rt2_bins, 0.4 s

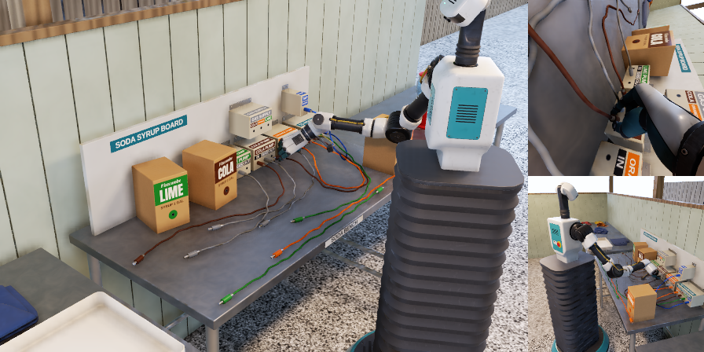R 565 -459 61, 55 -37 -75, 55 83 0, 1, tips 4 34 123, 17 56 126, 7 46 62, -10 44 55, -22 42 51. Base. Camera 319 1708 1053, 13 -89 -44, -99 -15 1

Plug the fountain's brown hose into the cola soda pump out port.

0 128 129 126 127 128 86 255 127 129 127 129 126 126 128 127 129 128 128 128 128 128 128 128 128 128
